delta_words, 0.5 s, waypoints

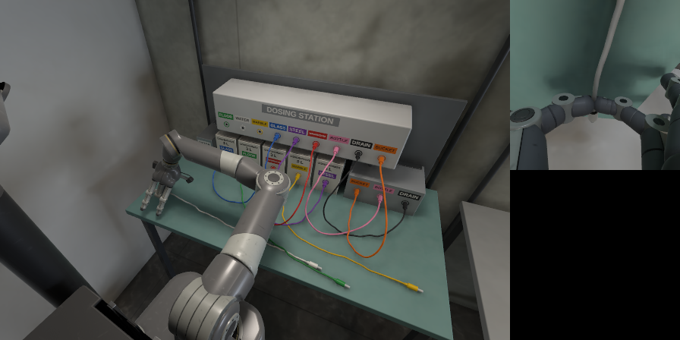R -405 783 785, -37 93 5, -25 -4 -97, 0, tips 0 -13 158, 30 95 176, 0 8 161, -30 106 171. Base. Camera 1648, -1 65 76, 100 2 0

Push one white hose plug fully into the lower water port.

R right 10 up 22 away 20 cw 13 tipleft 1 open 1t500512492i500499500m500480486r500501499
